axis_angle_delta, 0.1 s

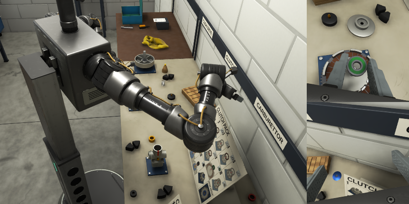R 554 -460 388, 76 -1 -64, -1 -100 0, 110. L 437 82 130, 47 -60 -65, -78 -62 0, 33. Base. Camera -280 -963 1105, 47 59 -65, 80 -60 3

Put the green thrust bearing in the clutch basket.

right position: 0.0 -0.1 -0.1
left position: 0.1 0.7 -0.6; rotation: -0.31 -0.13 -0.94 2.1; gripper: 2.7
base: 0.0 0.0 0.0
